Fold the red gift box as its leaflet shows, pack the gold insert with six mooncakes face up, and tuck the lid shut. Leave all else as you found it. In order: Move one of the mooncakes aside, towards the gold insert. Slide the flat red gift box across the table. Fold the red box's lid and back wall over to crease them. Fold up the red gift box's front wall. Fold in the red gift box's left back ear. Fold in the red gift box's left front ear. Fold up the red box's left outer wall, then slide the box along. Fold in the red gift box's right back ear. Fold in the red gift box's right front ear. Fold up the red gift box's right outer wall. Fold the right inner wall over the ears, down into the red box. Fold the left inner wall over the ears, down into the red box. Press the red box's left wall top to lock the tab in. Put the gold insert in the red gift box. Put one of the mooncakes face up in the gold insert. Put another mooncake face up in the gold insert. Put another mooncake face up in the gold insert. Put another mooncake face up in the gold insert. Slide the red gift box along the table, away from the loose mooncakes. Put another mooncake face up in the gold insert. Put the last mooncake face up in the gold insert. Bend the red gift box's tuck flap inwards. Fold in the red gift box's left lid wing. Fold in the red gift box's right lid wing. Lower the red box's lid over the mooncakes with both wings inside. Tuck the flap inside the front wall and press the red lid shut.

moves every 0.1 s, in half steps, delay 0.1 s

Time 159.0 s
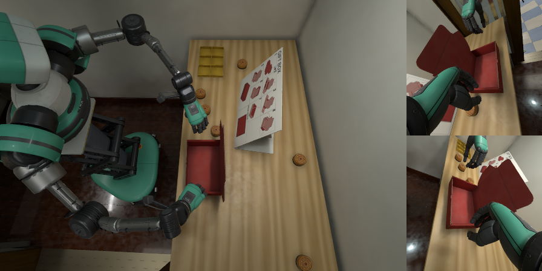C567 R480710276500600500550500587020t515530624i521564625m504564625r487564622l473567609e395693255 L483709350500600499455501589019t515470625i521436625m504436625r487435622l473433609e422657439

hold
hold
hold
R501502498
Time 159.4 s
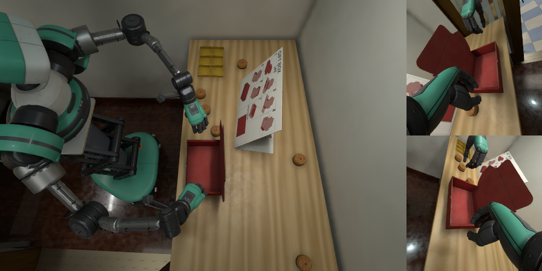C567 R480710276500600500550500587020t515529624i521564625m504564625r487565622l473567609e395693255 L482709350500600499455501589019t515470625i521436625m504436625r487435622l473433609e422657439

hold
hold
hold
R500500500 L489502546501496498500t500504500i500496500m500497500r500496500l500496500e483492541
L480506593501490498500t500509500i500490500m500491500r500491500l500491500e462492579
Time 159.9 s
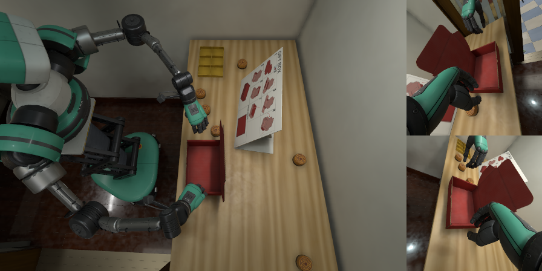C567 R481710276500600500550500587020t515529624i521564625m504564625r487565622l473567609e395693255 L482709350500600499455501589019t515470625i521436625m504436625r487435622l473433609e422657439

L474506625500480500500t500514500i500486500m500486500r500486500l500486500e443492601
L470506623499474502500t500517500i500484500m500484500r500485500l500485500e435494595
L472504620499470502500t500518500i500483500m500483500r500483500l500484499e429492588
L473508618502470501500m500488500
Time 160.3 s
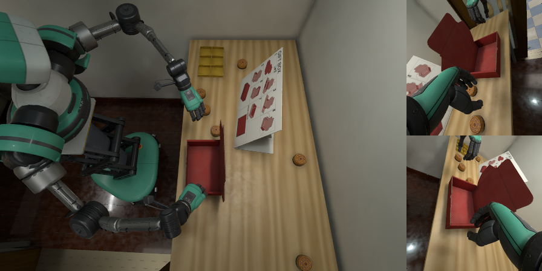C567 R481710276500600500550500587020t515529624i521564625m504564625r487565622l473567609e395693255 L478710370501600499445501584047t515484625i521422625m504422625r487421622l473419609e412655456

L473508618502470501500
L472508620501470503500l500499500
L472506620499468502500
L473506618500468500500
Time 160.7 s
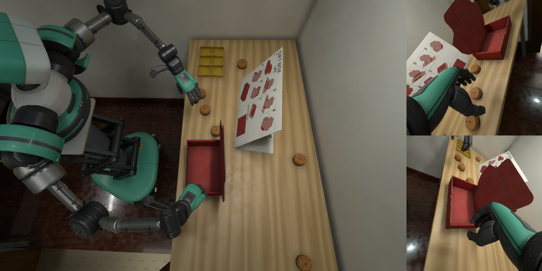C567 R481711276500600500550500587020t515529624i521564625m504564625r487565622l473567609e395693255 L473712394501600500429501570071t515496625i521410625m504410625r487410622l473408608e396655472

L473508618502470501500
L473508618502470501500
L475506619502470501500
L475506619501470503500
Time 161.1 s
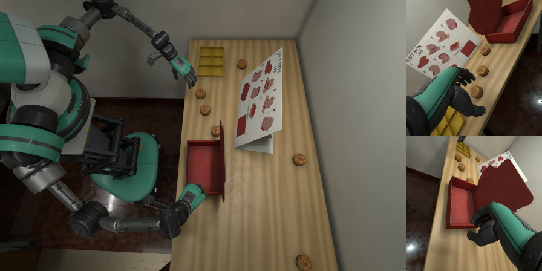C567 R481711276500600500550500587020t515529624i521564625m504564625r487565622l473567609e395693255 L467714418501600500415501553071t515497625i521410625m504410625r487410622l473409609e379655481

L475506619499470502500
L472506620500470500500
L472508620502470501500
L473506618502468501500
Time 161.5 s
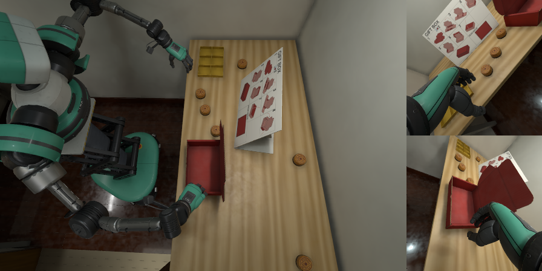C567 R481711276500600500550500587020t515529624i521564625m504564625r487565622l473567609e395693255 L462715441501600499406501534071t515497625i521410625m504410625r487410622l473409609e363654484

L475506619502468501500e444498502
L475506619500470500500e449500500
L475508619500470500500e455504501
L475504619500470500500
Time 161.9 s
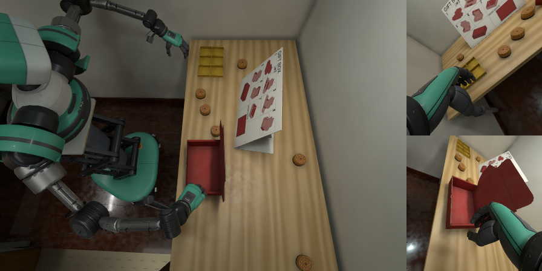C567 R480711276500600500550500587020t515529624i521564625m504564625r487565622l473567609e395694255 L456716465500600500401500514071t515497625i521410625m504410625r487410622l473409609e351653485

L472506620502468501500
L470510619502470501500
L475508619502476501500
L476506611500484500500
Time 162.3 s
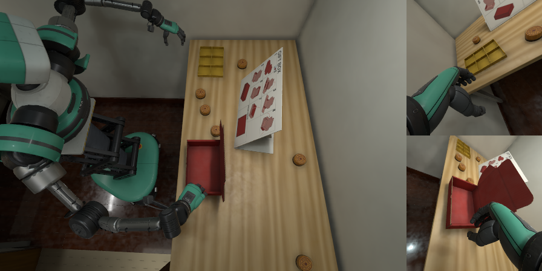C567 R480711276500600500550500587020t515529624i521564625m504564625r487565622l473567609e395693255 L451718489500600500400500492072t515497625i521410625m504410625r487410622l473409609e344653484

L484502575
L492500531
L499498502503500499500
hold
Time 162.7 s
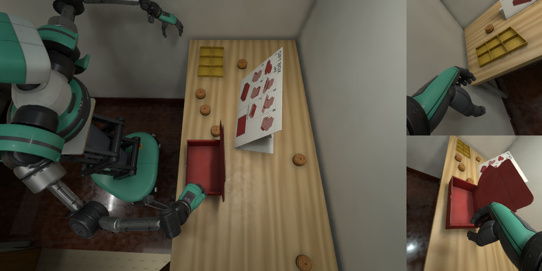C567 R481710276500600500550500587020t515529624i521564625m504564625r487565622l473567609e395693255 L448719504500600499401500485072t515497625i521410625m504410625r487410622l473409609e343652484

hold
hold
hold
hold
hold
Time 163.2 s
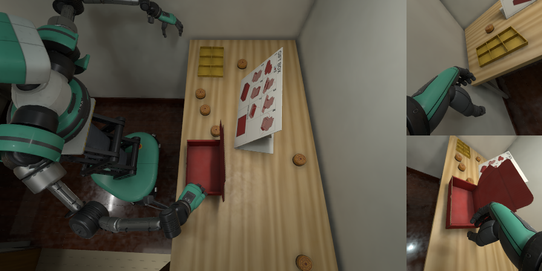C567 R481711276500600500550500587020t515529624i521564625m504564625r487565622l473567609e395693255 L448719504500600501401500485072t515497625i521410625m504410625r487410622l473409609e343652484

hold
B502500498
B509500490
B518499478
B528498467
B534497460
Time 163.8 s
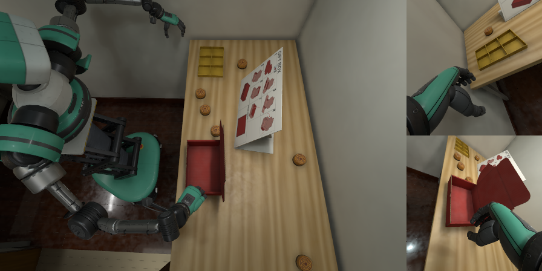C567 R481710272501600500552500585020t515529624i521564625m504564625r487565622l473567609e396693253 L454718502501600500401501488072t515497625i521410625m504410625r487410622l473409609e349652484

B538497456
B537497455
B534497459
B527498467
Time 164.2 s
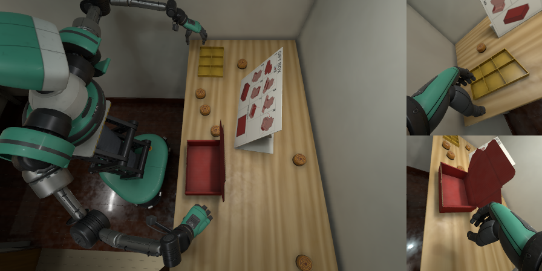C567 R485711255500600500562500579020t515529624i521564625m504564625r487565622l473567609e397693246 L486719486500600501400500499072t515497625i521410625m504410625r487410622l473409609e379652481

B519499477
hold
hold
hold
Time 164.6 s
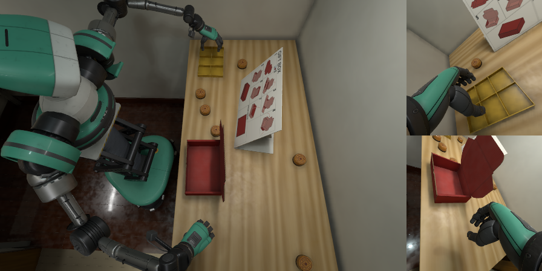C567 R487711244500600500567500574020t515529624i521564625m504564625r487565622l473567609e398693242 L503719475500600501400500506072t515497625i521410625m504410625r487410622l473409609e396652478

hold
hold
hold
hold
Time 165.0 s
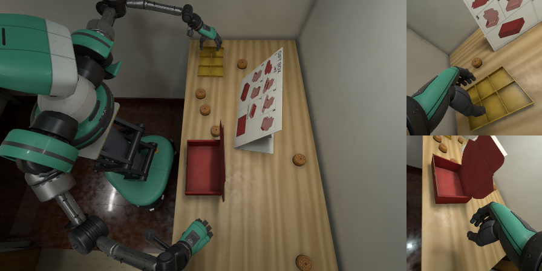C567 R485710245500600500567500574020t515529624i521564625m504564625r487565622l473567609e398693243 L501718475500600501400500506072t515497625i521410625m504410625r487410622l473409609e395652478

L497498501
hold
hold
hold
